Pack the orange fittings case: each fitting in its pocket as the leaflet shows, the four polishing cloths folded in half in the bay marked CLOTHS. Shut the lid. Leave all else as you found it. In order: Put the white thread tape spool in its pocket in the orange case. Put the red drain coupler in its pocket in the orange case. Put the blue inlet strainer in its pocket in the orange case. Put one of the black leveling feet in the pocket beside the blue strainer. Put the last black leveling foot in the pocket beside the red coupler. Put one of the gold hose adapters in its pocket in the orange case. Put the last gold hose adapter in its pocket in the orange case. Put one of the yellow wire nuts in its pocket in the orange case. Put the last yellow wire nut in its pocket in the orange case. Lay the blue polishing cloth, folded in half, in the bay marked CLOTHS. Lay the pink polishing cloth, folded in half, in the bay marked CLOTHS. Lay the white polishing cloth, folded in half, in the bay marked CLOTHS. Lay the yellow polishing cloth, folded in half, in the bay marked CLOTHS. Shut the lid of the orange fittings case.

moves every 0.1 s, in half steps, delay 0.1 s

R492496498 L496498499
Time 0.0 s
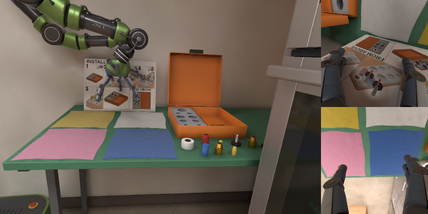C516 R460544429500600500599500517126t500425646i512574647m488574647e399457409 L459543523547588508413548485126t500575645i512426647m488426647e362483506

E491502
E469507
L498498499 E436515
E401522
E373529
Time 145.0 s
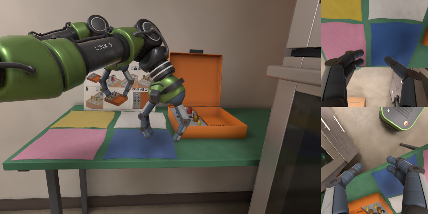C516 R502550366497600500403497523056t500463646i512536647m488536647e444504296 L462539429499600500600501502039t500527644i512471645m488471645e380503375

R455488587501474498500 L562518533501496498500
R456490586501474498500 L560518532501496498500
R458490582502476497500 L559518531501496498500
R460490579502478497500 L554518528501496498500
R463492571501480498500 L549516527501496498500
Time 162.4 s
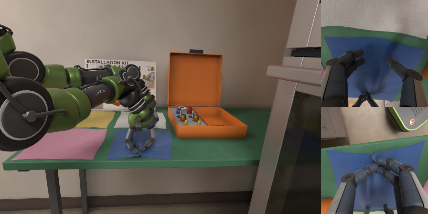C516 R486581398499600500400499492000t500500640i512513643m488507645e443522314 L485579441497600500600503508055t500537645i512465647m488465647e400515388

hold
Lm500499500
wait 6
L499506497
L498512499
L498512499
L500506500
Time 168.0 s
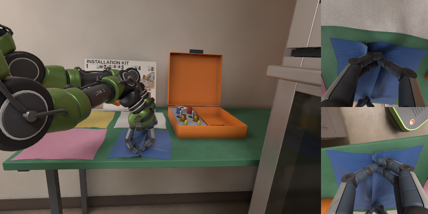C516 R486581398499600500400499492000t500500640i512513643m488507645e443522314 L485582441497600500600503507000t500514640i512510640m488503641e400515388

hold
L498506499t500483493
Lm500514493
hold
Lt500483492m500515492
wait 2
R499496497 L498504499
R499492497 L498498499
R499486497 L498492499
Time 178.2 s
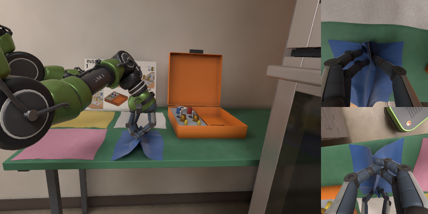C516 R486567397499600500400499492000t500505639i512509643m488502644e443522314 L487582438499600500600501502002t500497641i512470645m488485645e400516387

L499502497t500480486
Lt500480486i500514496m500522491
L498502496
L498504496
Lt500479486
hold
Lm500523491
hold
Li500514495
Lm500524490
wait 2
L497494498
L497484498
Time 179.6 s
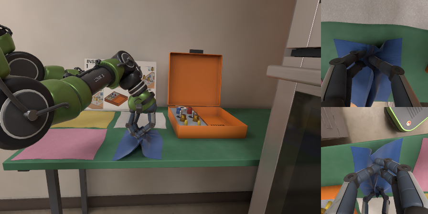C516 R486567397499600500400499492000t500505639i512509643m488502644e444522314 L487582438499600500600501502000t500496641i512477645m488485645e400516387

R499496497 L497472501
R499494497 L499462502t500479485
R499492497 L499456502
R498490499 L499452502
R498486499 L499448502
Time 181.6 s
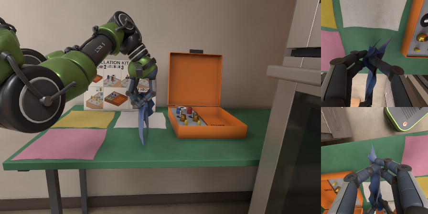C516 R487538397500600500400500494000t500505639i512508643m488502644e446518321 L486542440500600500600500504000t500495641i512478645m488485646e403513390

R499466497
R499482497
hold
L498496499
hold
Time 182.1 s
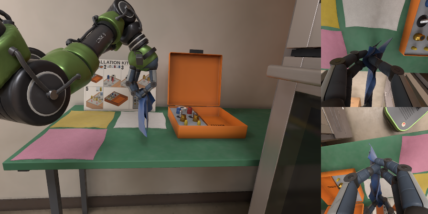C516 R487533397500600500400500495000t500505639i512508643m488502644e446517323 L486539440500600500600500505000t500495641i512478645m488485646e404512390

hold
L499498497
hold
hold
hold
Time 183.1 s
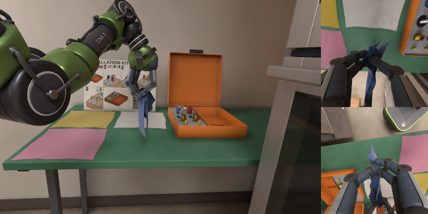C516 R487533397500600500400500495000t500505639i512508643m488502644e446517323 L486538440500600500600500505000t500495641i512478645m488485646e404512390

R532488492 L533488490503502499500
R539486492 L541486489
R544484491500502500500 L546482487506502499500
R548482488 L551480488
R548482488 L552480486506502499500
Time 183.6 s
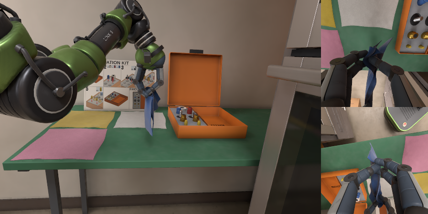C516 R494530396500600500400500496000t500505639i512508643m488502644e450515324 L494536438500600502600500504000t500495641i512478645m488485646e409508390

R549482487501502498500 L551480488
R548482488 L549482487504502501500
R545484489501504498500 L546482487503502499500
R539486492 L541484489503502499500
R532488492 L533488490503502499500
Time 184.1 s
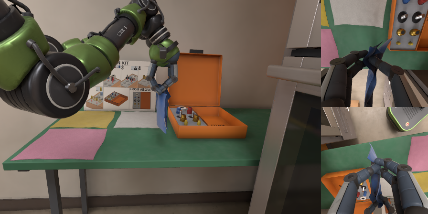C516 R504527394500600500400500498000t500505639i512508643m488502644e455513325 L505533436500600504600500502000t500495641i512478645m488485646e417502391

R519490493 L520490494
R508494495
L502496497501500498500
hold
hold
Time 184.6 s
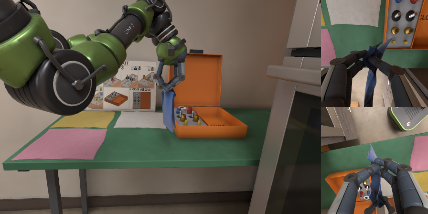C516 R508526394500600500400500498000t500505639i512508643m488502644e456512325 L508531435500600505600500502000t500495641i512478645m488485646e418500391

L498498499
hold
B501500500
B506499501
B513497502
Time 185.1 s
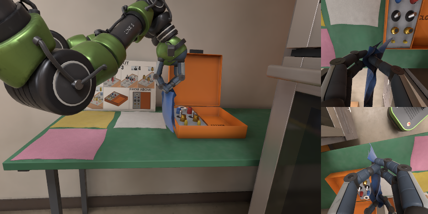C516 R508526394501600500400501498000t500505639i512508643m488502644e457512326 L509531435500600505600500502000t500495641i512478645m488485646e419500391

B520495503
B526493503
B532492504
B537491505
R499498497 B542490506
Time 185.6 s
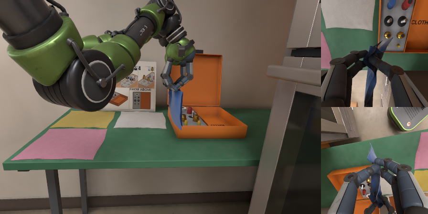C516 R518526401500600500400500497000t500505639i512508643m488502644e469512334 L518531443500600505600500503000t500495641i512478645m488485646e431500398

B546489506
B550488506
B553487507
B555486507
B556486507
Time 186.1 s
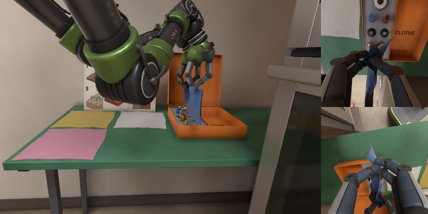C516 R538526417501600500400501495000t500505639i512508643m488502644e492512348 L537531459500600505600500505000t500495641i512478645m488485646e452500412

B556487507
B556487508
B554487507
B551487507
B548489506
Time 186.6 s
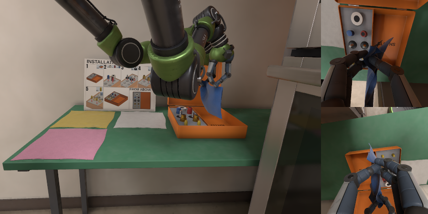C516 R561526435500600500400500492000t500505639i512508643m488502644e516512365 L559532477500600505600500508000t500495641i512478645m488485646e474500428

B544489506
B540490505
B534491505
B529494504
B522495503
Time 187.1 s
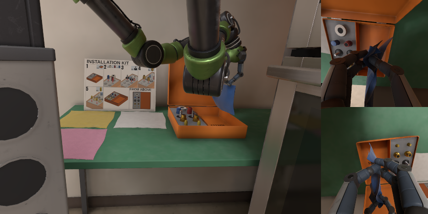C516 R578526448500600500400500490000t500505639i512508643m488502644e532512377 L575532490500600505600500510000t500495641i512478645m488485646e489501439

R495496496500500500500 B516496502
B509498501
hold
R497498498
hold
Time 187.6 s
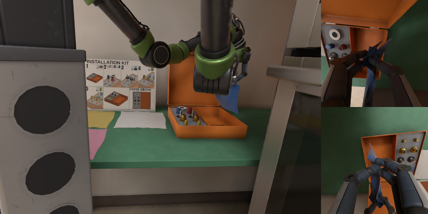C516 R582526452500600500401500490000t500505639i512508643m488502644e536512380 L579531494500600505599500510000t500495641i512478645m488485646e493501442

hold
hold
hold
hold
hold
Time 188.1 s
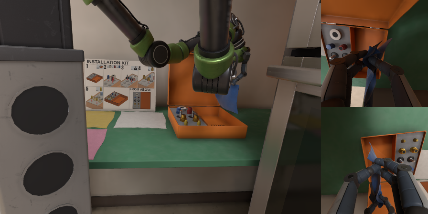C516 R582526452500600500401500490000t500505639i512508643m488502644e536512380 L579532494500600505599500510000t500495641i512478645m488485646e493500442

hold
hold
hold
hold
hold
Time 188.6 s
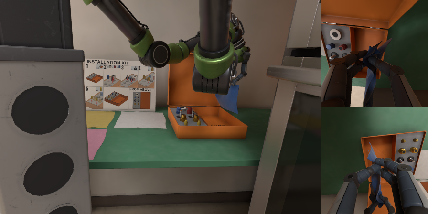C516 R582526452500600500401500490000t500505639i512508643m488502644e536512380 L579531494500600505599500510000t500495641i512478645m488485646e493500442

hold
R500506497 L497504498
R500512497 L497512498
R500520497 L497520498
R500524497 L497524498
R501526498 L497526498
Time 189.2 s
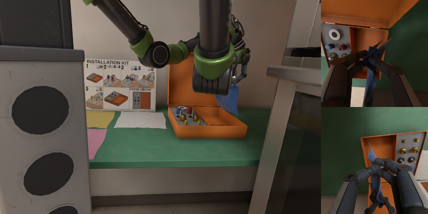C516 R582528452500600500401500490000t500505639i512508643m488502644e536513379 L578534494500600505599500510000t500495641i512478645m488485646e492501441

R502528497 L497528498
R502528497 L497528498
R504530498501500498500 L498530496501500498500
R504532498 L498530496
R507534498500500497500 L498532496500500497500
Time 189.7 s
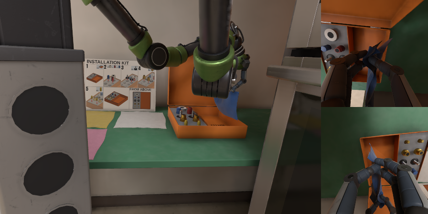C516 R583535452500600500401500490000t500505639i512508643m488502644e535515376 L578540494500600505599499510000t500495641i512478645m488485646e491503440

R507534498 L497534498
R510534497500500497500 L497536498500500497500
R508534499 L497536498
R510536497 L497536498
R511536499502500497500 L498536496501500498500
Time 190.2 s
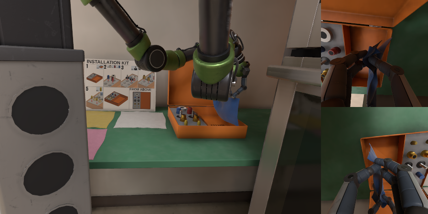C516 R585542452502600500401502490000t500505639i512508643m488502644e535516374 L578548493502600505599498510000t500495641i512478645m488485646e489505439

R513536500501500496500 L500536497501500496500
R516536500 L504536498
R518534499501500496500 L508538499501500496500
R521534499502500494500 L516540500501500496500
R523534500502500494500 L521538499502500494500
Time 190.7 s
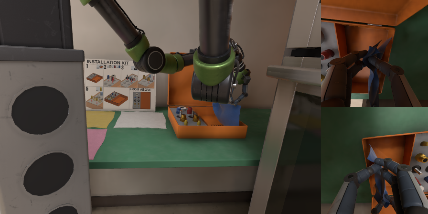C516 R588550452504600500401504490000t500505639i512508643m488502644e535517373 L579556493504600506599496510000t500495641i512478645m488485646e488506439

R516534500501500496500 L518534499
R506534499 L508530499501500496500
R494532498 L498526499
R482532496 L490524497500500500500
R475530496 L484524498
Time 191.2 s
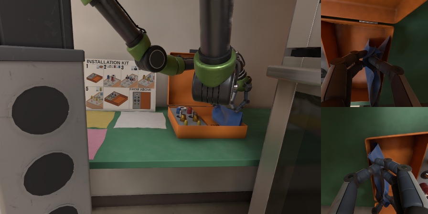C516 R590558452506600501401507490000t500505639i512508643m488502644e534518371 L582563494506600506599493510000t500495641i512478645m488485646e489505439

R468530495500500503500 L480522497500500503500
R465530496 L477522497500500503500
R464532494499500504500 L478520496500500503500
R464530494 L478520496500500503500
R465528496500500503500 L478518496500500503500
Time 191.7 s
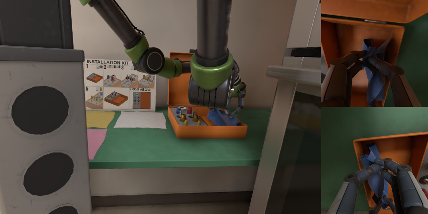C516 R584564452505600501401505490000t500505639i512508643m488502644e532520369 L578568493504600506599495510000t500495641i512478645m488485646e487508438

R468526495500500503500 L478518496
R469526494 L480518497499500504500
R471526495499500504500 L481518498
R474524495 L481518498
R475524496 L482516496
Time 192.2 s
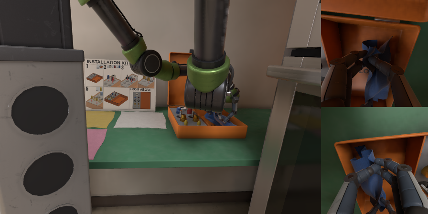C516 R577570451503600500401503490000t500505639i512508643m488502644e529521367 L574573493502600506599497510000t500495641i512478645m488485646e485509437

R475522496500500503500 L482516496499500502500
R475522496 L482514496500500503500
R478520496 L482514496
R480518497 L485514496
R482516496500500503500 L487512497499500502500
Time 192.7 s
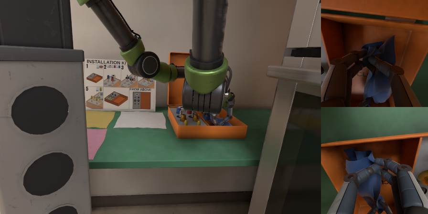C516 R572575450501600500401501490000t500505639i512508643m488502644e527522366 L570576493501600506599499510000t500495641i512478645m488485646e482511437

R482514496 L487510497
R484514498 L487508497
hold
L492504497502500501500
L495504496
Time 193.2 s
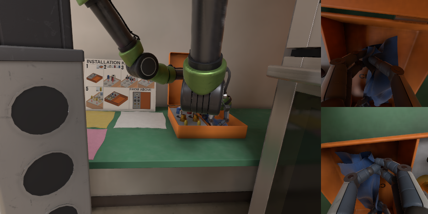C516 R569578450500600500401500490000t500505639i512508643m488502644e527523365 L568578492500600505599499510000t500495641i512478645m488485646e481512436

hold
hold
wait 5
R502498497 L499496502499500502500
R505498497500498500500m500481490 L500492503t500479486
Rt500506495i500494497m500490494 L500490503t500490493i500511497m500517494
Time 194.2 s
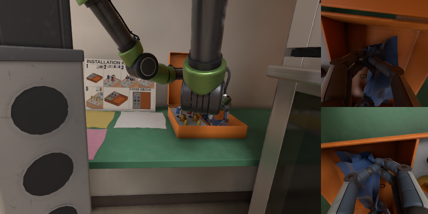C516 R570578450500600500401500490000t500505639i512508643m488502644e527523365 L568578493499600505599500510000t500495641i512478645m488485646e482512437

R502498497t500487503i500505502m500507500 Lt500512501i500504500m500503498
Rt500476506i500513504m500519502 Lt500526504i500499502m500493501
Rt500475506m500519502 Lt500530504i500497502m500490501
Ri500509502m500515502 Lt500522503
Lt500509501
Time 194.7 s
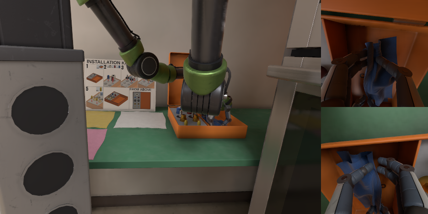C516 R570578450500600500401500489019t500482645i512519646m488518646e527523365 L568577493499600505599501510026t500521645i512477646m488479646e482511437

Ri500502500 Lt500501500
hold
hold
R498490499t500496500i500503500m500503500 L498488496t500501500i500499500m500499500
R497480500498502499500 L498476496
R499468502 L498466493
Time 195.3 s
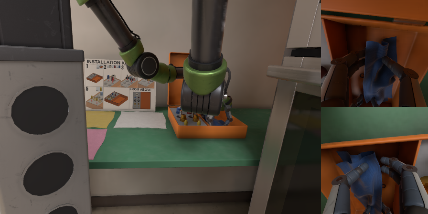C516 R570578450500600500401500489030t500476645i512523646m488523646e527523365 L568576493499600505599501510033t500526645i512476647m488476647e482512437

R499460502 L497460495501500498500
R500454500i500501500m500501500 L495458493
R500450500 L494456495
R500446500 L494454498
R501444498 L494452498
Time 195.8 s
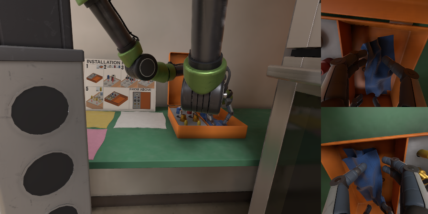C516 R570569450500600499401500490034t500474645i512525647m488525646e527522366 L568568492500600505599500510034t500526645i512475647m488475647e480513435

R501442498 L496450499
R501442498 L498448499
R501444498 L498448499
R502446497 L498446499
R504448498 L498448499
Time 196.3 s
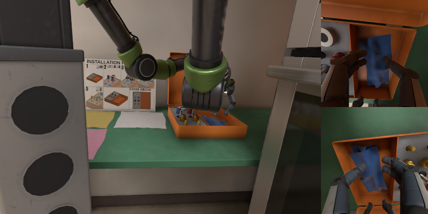C516 R571557450500600500401500490034t500474645i512525647m488525646e528521368 L567558492500600506599500510034t500526645i512475647m488475647e481513436

R503452500 L498450499
R503458500 L498458499
R501466498 L498462499
R501478498
R501488498 L500486497
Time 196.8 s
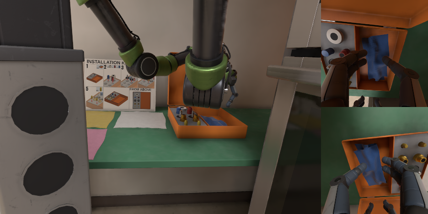C516 R571548451500600499401500490034t500474645i512525647m488525646e529520371 L567549492500600506599500510034t500526645i512475647m488475647e482511437

hold
hold
hold
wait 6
B497501500
B491504499
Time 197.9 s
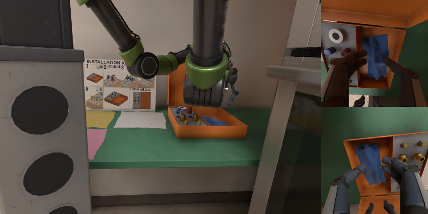C516 R572548451500600499401500490034t500474645i512525647m488525646e529520371 L567548492500600505599500510034t500526645i512475647m488475647e482511437

B484507498
B477510497
B470512497
B463515496
B458517495
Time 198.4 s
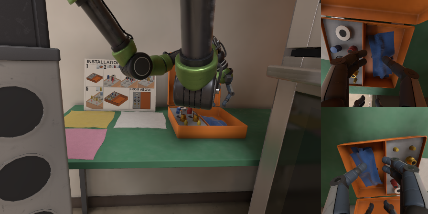C516 R562548445500600499400500491034t500474645i512525647m488525646e516520364 L558548486500600505600500510034t500526645i512475647m488475647e470512431

B453520495
B447522495
B442524494
B439526493
R495496496 L495496496 B436528493
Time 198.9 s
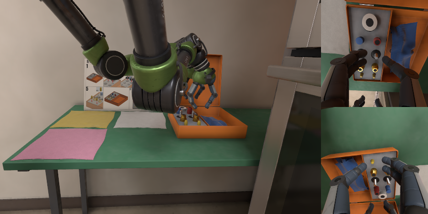C516 R538548431500600499400500493034t500474645i512525647m488525646e489520351 L535548473500600505600500508034t500526645i512475647m488475647e445511419

B433529492
B431529492
B430529492
L498498499 B429529493
B430530492
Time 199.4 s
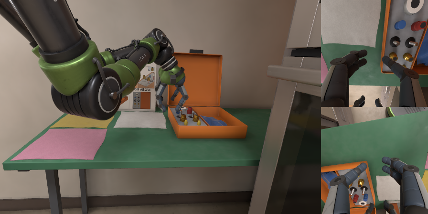C516 R505548414500600499400500495034t500474645i512525647m488525646e454520335 L503548456500600505600500505034t500526645i512475647m488475647e411511404

B431529492
B433529492
B435527493
B438526494
B442524494
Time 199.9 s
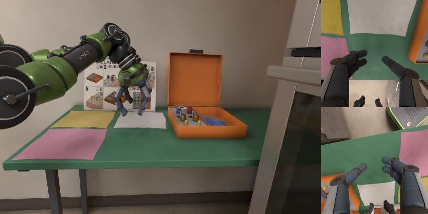C516 R472548398500600499400500498034t500474645i512525647m488525646e420520321 L471548440500600505600500502034t500526645i512475647m488475647e379511391

B446523494
B451520494
B457518495
B463515496
B470513497
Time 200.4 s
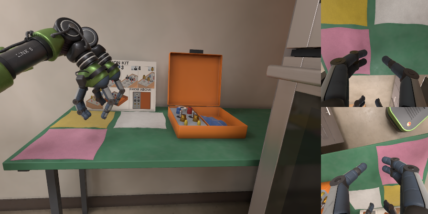C516 R448547387500600499400500500034t500474645i512525647m488525646e396519311 L447547428500600506600500500034t500526645i512475647m488475647e356511382

B476510498
B483507498
B490504499
hold
hold
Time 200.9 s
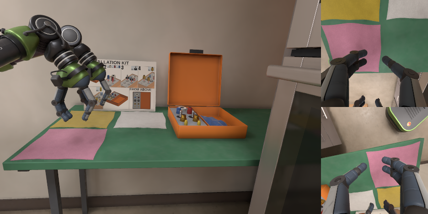C516 R438547383500600499400500501034t500474645i512525647m488525646e388519308 L438547425500600505600500500034t500526645i512475647m488475647e348511379

hold
hold
hold
R478502501500498500500t500497500i500503500m500503500 L475500506500498500500t500502500i500497500m500497500
R463508507500496500500t500489500i500511500m500511500 L456508515497496501500t500511500i500489500m500489500
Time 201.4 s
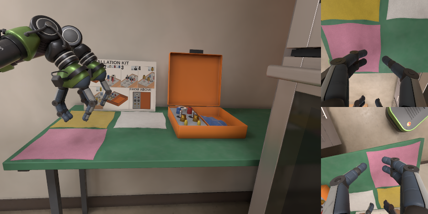C516 R439548383500600499400500501034t500474645i512525647m488525646e388520308 L439548425500600505600500500034t500526645i512475647m488475647e348512379

R446518511502494501500t500481500i500519500m500519500 L435518525497494501500t500519500i500481500m500481500
R438524516502492501500t500478500i500522500m500522500 L424526531494492501500t500522500i500478500m500478500
R435534514501492503500 L422534531494492501500
R435540514501492503500t500492500 L422540531494492501500
R442548511501492503500 L429548527496492502500
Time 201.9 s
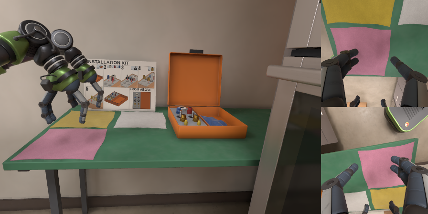C516 R426553386499600500400499495083t500449645i512549647m488549647e383522306 L424553431499600502600500505082t500550646i512451647m488451647e338517379

R449554511 L439552523497494501500
R458558507500494500500 L452556520497494501500
R469558504 L463560515
R480558502 L477560507
R490558501 L486558503
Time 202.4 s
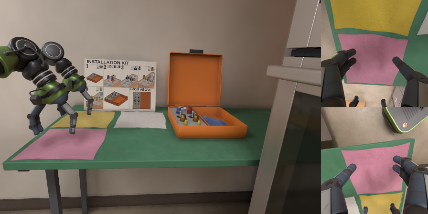C516 R418564388499600499400499492084t500448646i512550647m488550647e379523304 L414564435499600500600501509084t500551645i512450647m488450647e331521378

R496556500502500501500 L496554500
R498550499 L498548499
R499534497 L498532496
L499516497
hold
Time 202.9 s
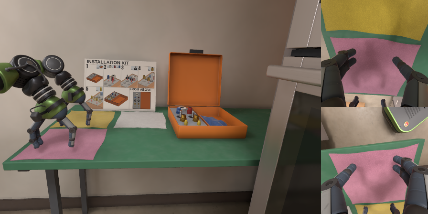C516 R417575388498600500400498492084t500448646i512550647m488550647e379524303 L413575436499600500600501509084t500551645i512450647m488450647e330521377

hold
hold
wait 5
R500504500 L498504499
R502512501 L500512500
R501520503 L502518501
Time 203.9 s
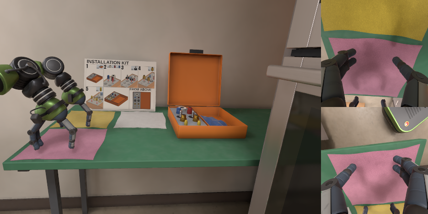C516 R417575388499600500400499492084t500448646i512550647m488550647e379524303 L413575436499600500600501509084t500551645i512450647m488450647e330521377

R502524504 L502522504
R502522504 L502522504
R502520501 L501520503
L500512500
L501504498502500501500
